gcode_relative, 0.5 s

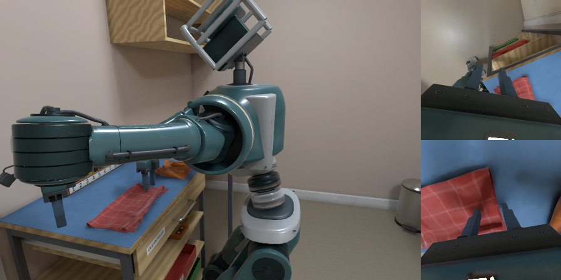R 442 -141 822, 0 5 -100, 0 -100 -5, 45. L 411 327 954, 0 -1 -100, 77 -64 1, 34. Base. Camera -110 754 1303, 28 -92 -27, -96 -29 -2

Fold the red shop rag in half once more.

T1 G91 G1 X0.0 Y0.0 Z-5.1
